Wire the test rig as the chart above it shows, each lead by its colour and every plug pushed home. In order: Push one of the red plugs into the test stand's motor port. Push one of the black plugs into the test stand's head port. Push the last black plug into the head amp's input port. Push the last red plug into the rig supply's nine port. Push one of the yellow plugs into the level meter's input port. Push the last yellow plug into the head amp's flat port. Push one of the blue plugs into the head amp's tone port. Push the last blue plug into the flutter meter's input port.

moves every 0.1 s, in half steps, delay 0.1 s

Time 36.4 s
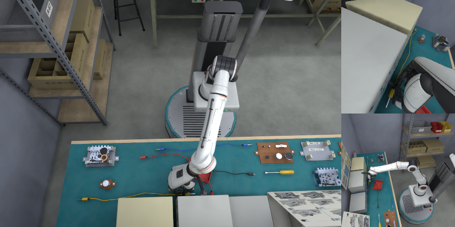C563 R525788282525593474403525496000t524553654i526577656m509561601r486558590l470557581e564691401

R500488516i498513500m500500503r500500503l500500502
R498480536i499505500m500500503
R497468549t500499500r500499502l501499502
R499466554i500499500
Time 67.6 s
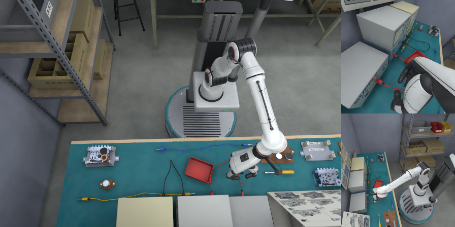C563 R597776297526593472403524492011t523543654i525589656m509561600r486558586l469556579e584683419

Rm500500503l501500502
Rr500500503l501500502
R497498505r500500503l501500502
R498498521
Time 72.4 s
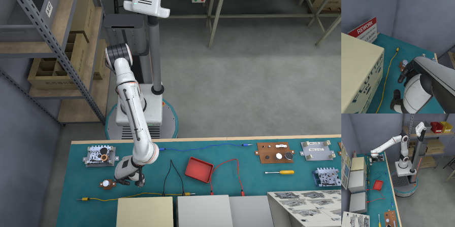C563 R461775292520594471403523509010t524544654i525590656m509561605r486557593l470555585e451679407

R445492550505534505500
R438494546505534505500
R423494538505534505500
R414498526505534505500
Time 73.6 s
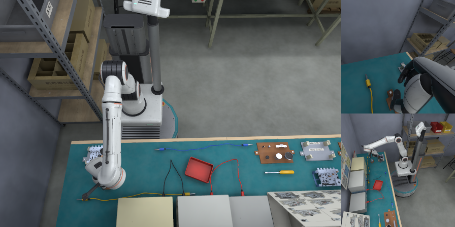C563 R419777294491597476434513574010t524544654i525590656m509561605r486557593l470555585e447685385

R468524438499532504500
R473522441499528504500
R480514456499518504500
R486508473499510502500
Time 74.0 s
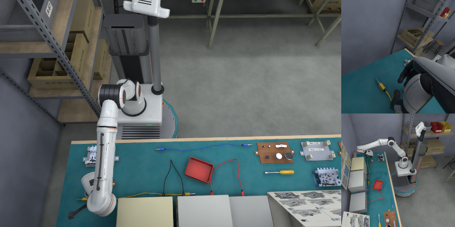C563 R411783279482597482456509590010t524544654i525590656m509561605r486557593l470555585e445697364

R493502489496504501500
hold
R501496502498500501500
hold
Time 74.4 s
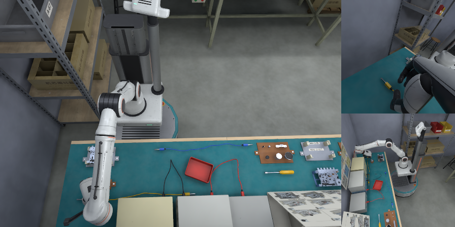C563 R409784275480596482461509592010t524544654i525590656m509561605r486557593l470555585e444701360

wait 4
R501498502
hold
hold
hold
R484514496505500503500
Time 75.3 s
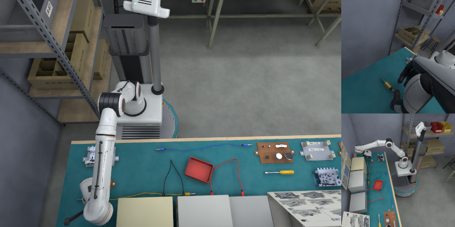C563 R409784275479596482461509592010t524544654i525590656m509561605r486557593l470555585e444701360

R469530492511500503500
R466542491512500505500
R473544493507498504500
R485534498505498503500
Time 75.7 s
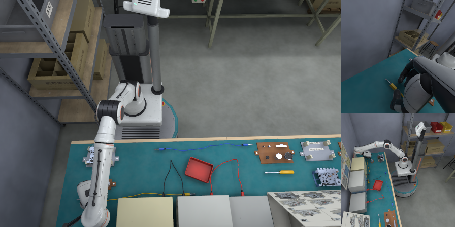C563 R404791274477597489461501592010t524544654i525590656m509561605r486557593l470555585e442707354

R494518500t500502500i500497500
Rt500505500i500495500
R501502502
Ri500495500
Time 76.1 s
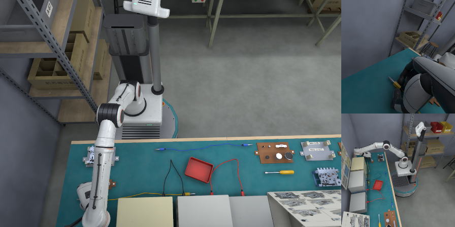C563 R402795274476597490460499592006t524547654i525587657m509561605r486557593l470555585e442709352

Rt500502500i500495500
R501500502t500502500i500495500
Rt500503500i500499500
Rt501502499i501497498m500500499l500500499
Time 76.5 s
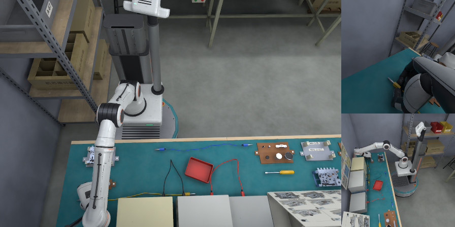C563 R402795274476597490460500592001t524549655i525583657m509561605r486557593l470555585e442709352

Ri501496498m500500498r500500498l500501498
R498498501t501502498i501495498m500500497r500501497l500501497
R498486501t500502499m500500497l500501497
R496472501498502501500r500500498
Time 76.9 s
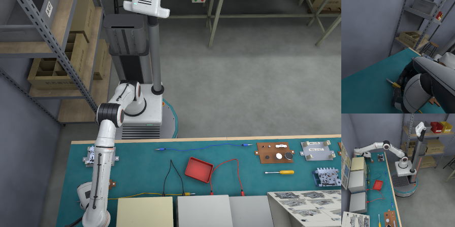C563 R402795274476597490460499592000t525551654i526581656m509561603r486558591l470556583e442709352

R478456502494508500500t500503500m500501498
R457448503489512497500t500504499i500498500m500501498r500500498l501500499
R432452502484520494500i500497499m500501497r500501497l501501498
R418458502478526494500t500505498i500495499m500500496r500501496l501501497
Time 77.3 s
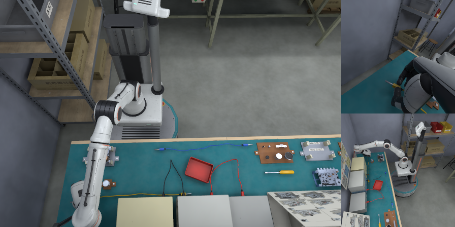C563 R396785273477596486467506594000t525552654i526580656m509562600r486558589l470556581e439707354

R414458505475526492500t501506498i501494498m500500496r500501496l500501497
R426448510478522494500t501507497m500500496r500501497l500501497
R439430519486506495500t501508497i501493497r499501498
R455414525494486500500t501509496i501492496
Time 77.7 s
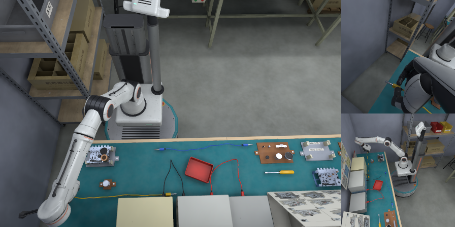C563 R378775274478594475484522596000t525552654i526579657m509562595r486559585l469558577e430705358

R469402531498476501500
R480400534501474502500t501510495i502491495
R483398538501474502500i502490495
R486402541501474502500t501511495
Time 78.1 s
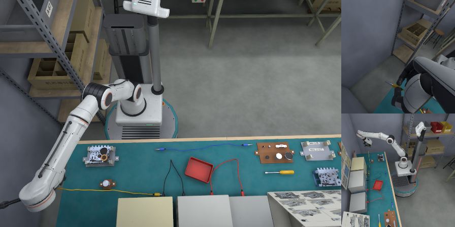C563 R372754280484594469467525591000t524552654i526579657m509562594r485559584l469558576e430696368

R492418552502472499500i502489495
R497438563503470497500t502512494i502489494
R502458574501466498500
R508476581501466498500t502514493i502488493m500500499r500501499l501500499
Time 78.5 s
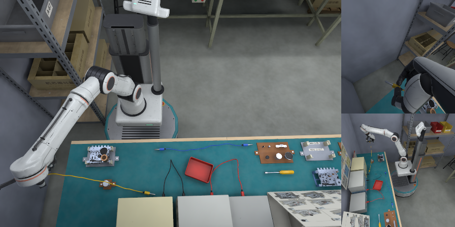C563 R371738292493594467447525581000t525552655i526579657m509562594r485559584l469558576e433687382

R511484586501466498500
R512486590502464499500t502515493i503487493m500501499r500501498
R513486594502464499500
R513488594500466500500t502516492i503486492m500501499l500500499
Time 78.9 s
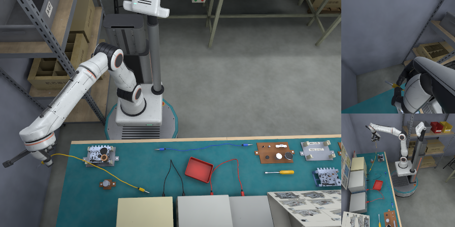C563 R374735311504594466427526563000t525552655i527579657m509563593r486560583l470558575e440679406

R516490589501466502500i502485491m500500498r500501498
R524490579501468504500
R545492558499472504500t502517491i501484490l500501499
R567496531499478504500
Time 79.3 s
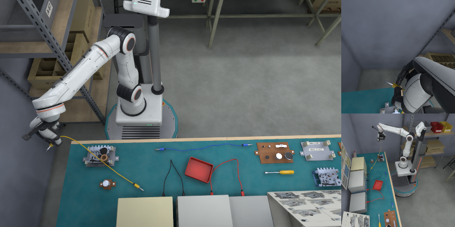C563 R379733329511594466413525542000t525553655i528579657m509563591r486560581l469558574e452678428

R587500499501486502500t503518490i502483490m500501499r500500499l501501499
R596504472502492499500
R600506458502494499500m500501498r500501498l501500499
R598506458501494498500
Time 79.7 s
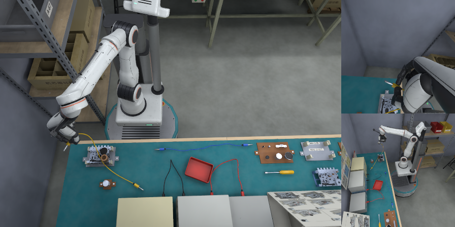C563 R398733328512594467408523533000t525553655i529579657m509564590r486560581l469559573e454680440

R600506458501492496500
R602506457501492496500
R603506461499494496500
R603508466499494498500
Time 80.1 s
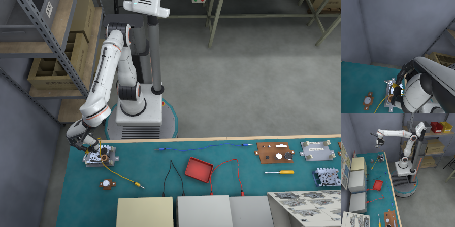C563 R420734319514594469407523528000t525553655i530579657m509564589r486561580l469559573e448680438

R603512474499490496500
R607518481499488496500
R605520490499490496500
R606522494501490496500
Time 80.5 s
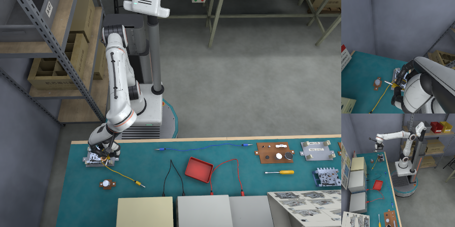C563 R443738315515594469405522522000t525553655i530579657m509564589r486561580l469559573e444679433

R604522494501490496500
R604520494499490496500
R606522494499490496500t504519490i500483489
R604522494499488496500
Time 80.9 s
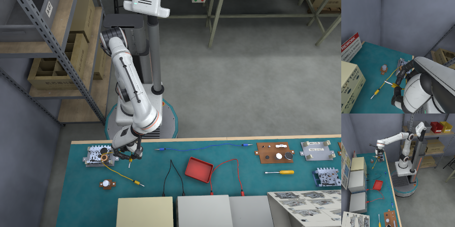C563 R466743314517594471404523515000t525553655i530579657m509564589r486561580l469559573e443678427

R605524490501488496500
R606524485501490496500
R604526478501490498500
R601528474501490498500
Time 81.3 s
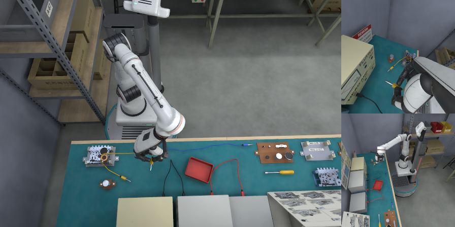C563 R489748312520594473403523508000t525553655i526579657m509564589r486561580l469559573e448678417

R600530472501492496500
R600530470499492496500
R602530470499490496500
R598530471499490496500
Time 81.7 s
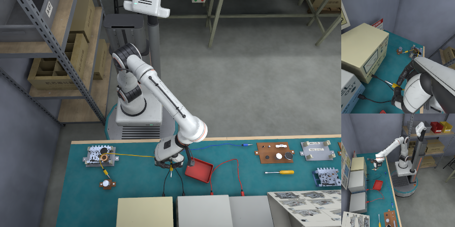C563 R511755306521595475403522502000t525553655i526579657m509564589r486561580l469559573e460680405

R590528473499492496500i504483490
R582526475499492496500
R559516482499494496500
R537510490499496496500
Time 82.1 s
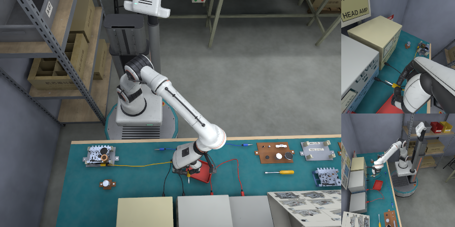C563 R530761301523595477403523496000t525553655i526579657m509564589r486561580l469559573e472685394

R515502496
hold
Rt503517491i503485492l500500499
R498500501t503513493i502489494m500500499r499501499
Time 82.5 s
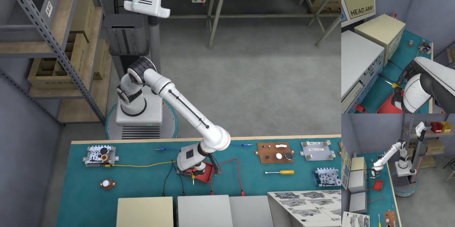C563 R534762300524594477403524495000t525553655i526579657m509564589r486561580l469559573e475687392

Rt502509495i501493496l500501499
R498498499
R499498490l501500500
R498498478m500500501
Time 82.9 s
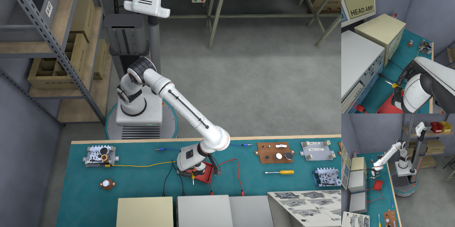C563 R534762299525594477403524495000t525553655i526579657m509564588r485562579l468560572e475687392

R498500461
R499500451
R500500456t502510495i501492496
R498498469t502512494i502490495r500499500
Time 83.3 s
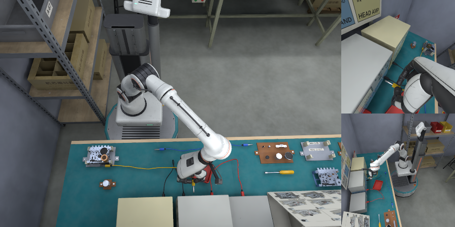C563 R534762290525594478403524495000t525553655i526579657m509564589r485562579l469560572e478690387

R497498482t502513493i502488494
R499498488i502489494
R500496492t502509495i501493496m500500499r500501499
R498496494r500501500
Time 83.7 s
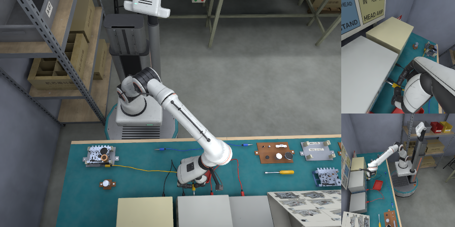C563 R534762286525594478403524495000t525553655i526579657m509564589r486561579l469560572e480692383

hold
Rm500500501
hold
hold
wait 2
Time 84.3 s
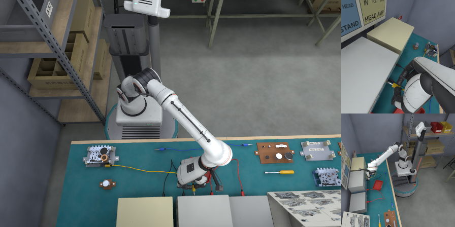C563 R534762285525594477403524495000t525553655i526579657m509564589r486562579l469560572e480693383

R497498503
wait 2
Rt502511495i502491496
Rt501509496i501492497
R498498501
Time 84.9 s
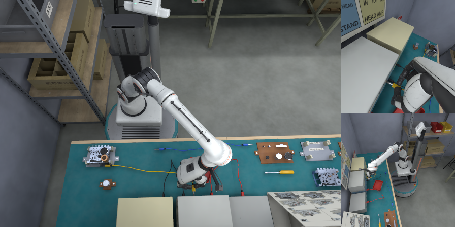C563 R534762286525594477403524495000t526553655i526579657m509564589r486562579l469560572e480693383

R497498497
R498498492
R499498488
R498498484
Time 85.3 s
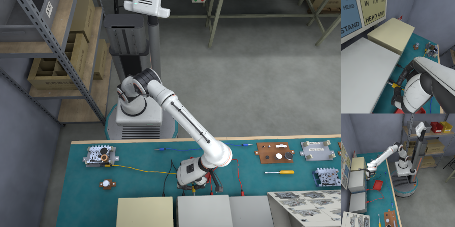C563 R534762284525594477403524495000t525553655i526579657m509564589r486562579l469560572e480693382

R499498480500500500500t502510495i502491496
R499498480t503512494i502490494
R498498478t503514493i502488493
R497498476t504515492i503486492
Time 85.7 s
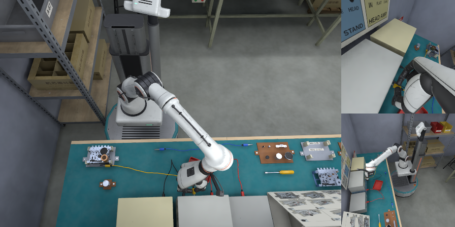C563 R534762281525594478403524495000t524553655i526579657m509564589r486562579l469560572e482695380

R499498475t504517491i503484491
R497500476t505519490i503483490
R497498482
R496498487
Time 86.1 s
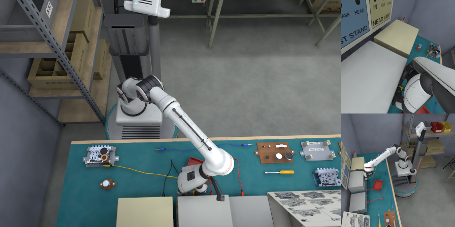C563 R534762277525594478403524495000t523553655i526579657m509564589r486562579l469560572e483698377

R497498488
Rt504518491i504482489
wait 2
R498498492t502509496i502490495
R497498497t501500500i500499500l500500501
R496498501t500499500i500501500l500500501
